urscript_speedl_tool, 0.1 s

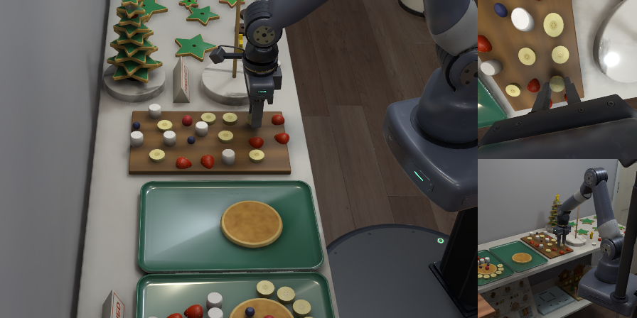R 89 1040 1268, 0 100 0, -10 0 99, 29. Base. Camera 1081, 4 68 74, 100 -5 0

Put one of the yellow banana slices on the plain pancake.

speedl(in_tool([0.000, 0.000, 0.000, 0.00, 0.00, 0.00]), a=5)
rq_move(189)
set_base([0.000, 0.000, 0.00])
